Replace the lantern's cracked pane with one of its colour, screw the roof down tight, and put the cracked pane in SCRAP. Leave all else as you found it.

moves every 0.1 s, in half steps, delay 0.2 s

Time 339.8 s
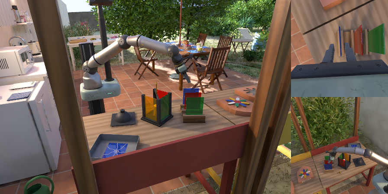C525 R570613543547588498495500400027e462548585

R516552499
R507548499
R500536500
R500526500
R500516500
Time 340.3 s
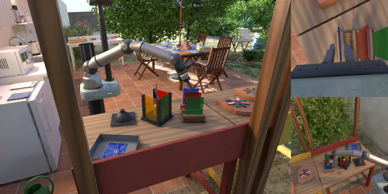C525 R574626542547588497494500400024e467557584

hold
hold
R500498500500500500476
hold
hold
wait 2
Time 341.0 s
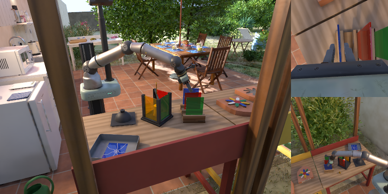C525 R574629542547588497495500400024e467558583

hold
hold
R499500502500500500500
hold
hold
hold
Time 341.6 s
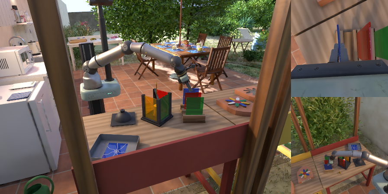C525 R574629542547588497494500400003e467557584

R500484500
R500468500
R500448500
R497438501
R486436502500496500500e487470509
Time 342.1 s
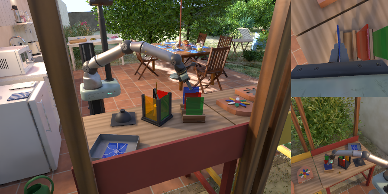C525 R574625542547588497494500400003e467557584

R472434502500494500500
R453428503499486502500
R440420503500476504500
R433420504499468506500
R429424502499464506500
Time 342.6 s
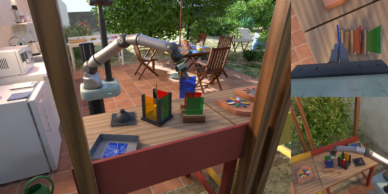C525 R566606543546589501503500400003e461546585

R424428500500462504500
R418432494501462503500
R412444492502462501500
R408454487502462501500
R404468481501462498500
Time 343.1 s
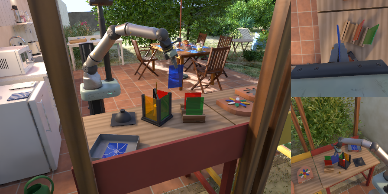C525 R545586543540590516536500407003e446530582

R403480475502462496500e448468487
R400492467504462497500
R402502464504464497500
R408508460504472497500
R420512464501480498500
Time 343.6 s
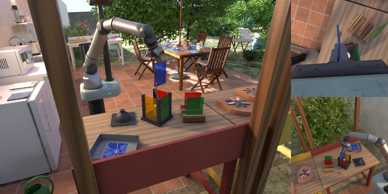C525 R521579538534589529564500424003e431521578

R442518473501490498500
R462518483500496500500
R482512491
hold
hold
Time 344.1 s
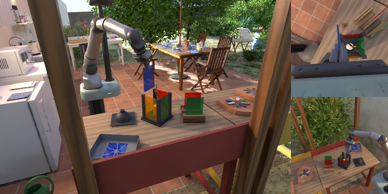C525 R501583529531588536576500435003e422518574

R500498500
hold
R500504500
R500508500
R500510500
R500510500
R498510499
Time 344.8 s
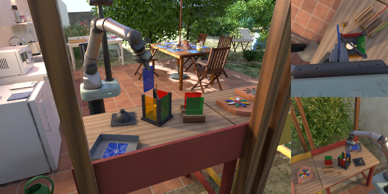C525 R501585529531588536576500435003e422518574

R498510499
R500510500
R500508500
R500504500
hold
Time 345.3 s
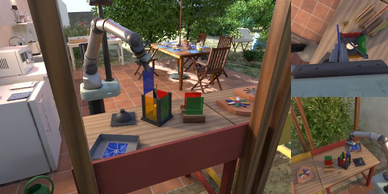C525 R501588529531588536576500435003e423518573

R500500500
hold
R500502500
R500518500
R500538500
R500554500
